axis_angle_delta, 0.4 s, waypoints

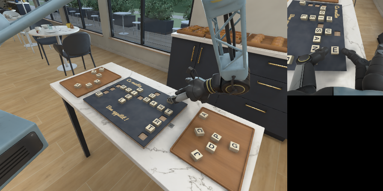R 656 -349 72, 30 71 -64, 93 -37 3, 39, tips 0 -32 176, 30 125 157, 0 30 179, -30 123 159. Camera 58 -404 485, 76 29 -58, 36 -93 1

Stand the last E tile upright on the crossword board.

position: 0.3 0.9 0.4; rotation: -0.93 0.38 0.03 24.5; gripper: 3.9; thumb: 0.0 0.1 0.0; index: 0.0 0.0 0.0; middle: 0.0 0.0 0.0; ring: 0.0 0.3 -0.3
